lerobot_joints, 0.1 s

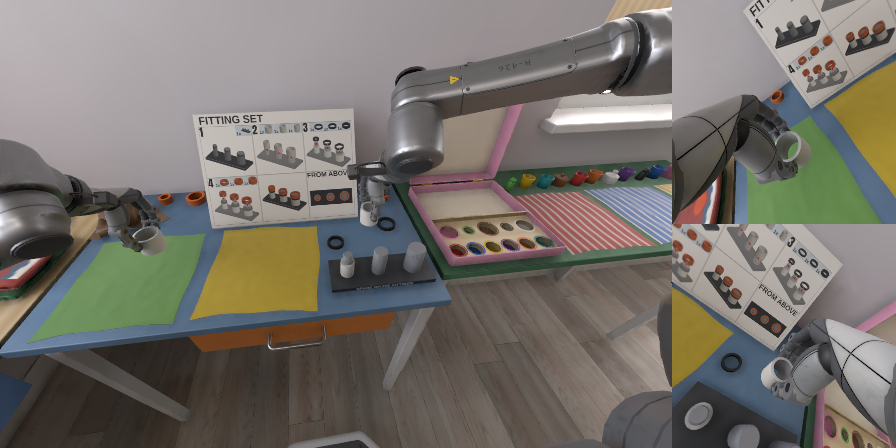R joints 110 66 -99 118 -108 63 -98, 565 -151 890, 0 0 -100, 100 0 0, 33, tips 15 26 134, 26 76 135, 7 74 135, -11 47 60. L joints 35 76 -24 136 58 -85 60, 560 337 877, 0 0 -100, -100 0 0, 41, tips 14 -21 134, 26 -79 135, 7 -77 135, -11 -47 60. Torso joints 539. Base. Head -8 42. Camera 137 -11 1244, 73 -10 -67, -14 -99 0
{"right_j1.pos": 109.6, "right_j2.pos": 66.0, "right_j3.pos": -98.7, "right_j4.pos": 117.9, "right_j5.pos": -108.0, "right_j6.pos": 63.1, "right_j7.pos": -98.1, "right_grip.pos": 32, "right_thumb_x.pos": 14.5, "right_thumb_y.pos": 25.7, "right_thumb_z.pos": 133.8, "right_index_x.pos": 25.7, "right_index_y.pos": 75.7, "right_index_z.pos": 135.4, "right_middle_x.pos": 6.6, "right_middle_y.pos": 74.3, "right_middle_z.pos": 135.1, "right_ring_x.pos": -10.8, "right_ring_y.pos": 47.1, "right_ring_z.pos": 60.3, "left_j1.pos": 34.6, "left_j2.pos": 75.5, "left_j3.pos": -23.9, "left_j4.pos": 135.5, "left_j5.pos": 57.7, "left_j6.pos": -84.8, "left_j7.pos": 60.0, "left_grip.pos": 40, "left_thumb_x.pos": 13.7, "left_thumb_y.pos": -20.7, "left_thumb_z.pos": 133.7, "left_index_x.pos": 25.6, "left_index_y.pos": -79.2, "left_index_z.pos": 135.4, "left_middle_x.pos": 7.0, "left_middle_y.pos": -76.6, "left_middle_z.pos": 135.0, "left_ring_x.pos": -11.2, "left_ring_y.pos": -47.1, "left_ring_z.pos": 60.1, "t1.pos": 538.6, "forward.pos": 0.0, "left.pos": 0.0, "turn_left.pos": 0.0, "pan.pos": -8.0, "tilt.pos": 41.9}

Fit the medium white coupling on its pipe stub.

{"right_j1.pos": 110.3, "right_j2.pos": 68.4, "right_j3.pos": -98.0, "right_j4.pos": 123.8, "right_j5.pos": -108.6, "right_j6.pos": 64.9, "right_j7.pos": -94.6, "right_grip.pos": 18, "right_thumb_x.pos": 16.5, "right_thumb_y.pos": 62.7, "right_thumb_z.pos": 119.8, "right_index_x.pos": 23.2, "right_index_y.pos": 56.4, "right_index_z.pos": 129.5, "right_middle_x.pos": 6.1, "right_middle_y.pos": 57.6, "right_middle_z.pos": 128.7, "right_ring_x.pos": -10.8, "right_ring_y.pos": 46.3, "right_ring_z.pos": 60.7, "left_j1.pos": 34.6, "left_j2.pos": 75.5, "left_j3.pos": -23.9, "left_j4.pos": 135.5, "left_j5.pos": 57.7, "left_j6.pos": -84.8, "left_j7.pos": 60.0, "left_grip.pos": 25, "left_thumb_x.pos": 10.7, "left_thumb_y.pos": -43.3, "left_thumb_z.pos": 128.2, "left_index_x.pos": 24.5, "left_index_y.pos": -66.3, "left_index_z.pos": 132.5, "left_middle_x.pos": 7.0, "left_middle_y.pos": -68.2, "left_middle_z.pos": 132.4, "left_ring_x.pos": -11.2, "left_ring_y.pos": -47.1, "left_ring_z.pos": 60.1, "t1.pos": 538.6, "forward.pos": 0.1, "left.pos": 0.0, "turn_left.pos": 0.0, "pan.pos": -7.8, "tilt.pos": 41.8}
